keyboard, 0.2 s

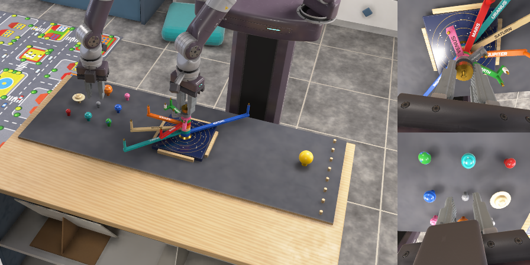R -298 1074 1379, 1 100 0, -100 1 7, 31. L 7 1014 1250, 0 100 0, -82 0 57, 27. Base. Camera 1156, 3 67 75, 100 -5 0

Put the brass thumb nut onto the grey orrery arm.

L> a1 q24 z11
